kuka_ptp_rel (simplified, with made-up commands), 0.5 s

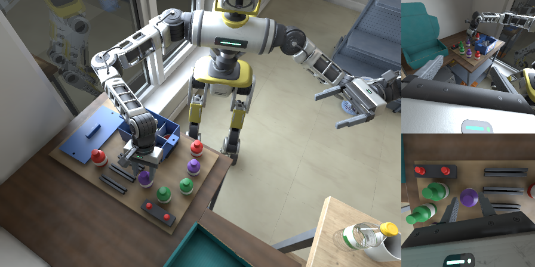R joints 82 41 -81 86 -111 82 53, 574 -231 90, 32 -5 -95, -15 -99 0, 46. L joints 23 59 22 105 -55 90 -47, 386 300 320, 32 -89 -32, -95 -28 -17, 110. Torso joints 407. Base. Camera 853 -41 837, -53 -3 -85, -13 99 5

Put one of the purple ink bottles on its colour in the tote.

R: PTP_REL {A1 -0.24, A2 0.14, A3 0.05, A4 -0.01, A5 0.00, A6 -0.39, A7 -0.02}
R: GRIP(13.0)
L: PTP_REL {A1 0.06, A2 0.02, A3 -0.10, A4 -0.02, A5 -0.01, A6 -0.03, A7 -0.01}
